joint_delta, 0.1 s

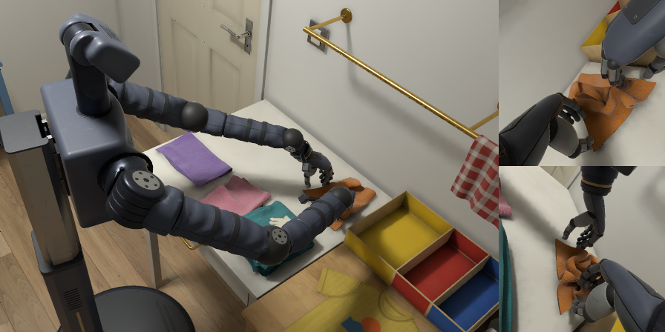R joints 61 27 -72 54 87 -38 -44, 704 -161 853, 19 -4 -98, 58 81 8, 29, tips 15 26 124, 21 69 125, 4 69 125, -12 70 122, -28 72 109. L joints 59 -5 -55 36 26 -50 29, 715 -20 848, 0 0 -100, -98 22 0, 37, tips 15 -21 124, 21 -73 125, 4 -73 125, -13 -74 122, -27 -76 109. Torso joints 752. Base. Camera -91 -1002 2095, 35 63 -69, 90 -44 6

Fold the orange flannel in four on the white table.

R488487507476513512464502t500498500i500501500m500500500r500500500l500500500 L503493478470515528505500t500500500i500500501m500500500r500500500l500500500 T501 B500500500
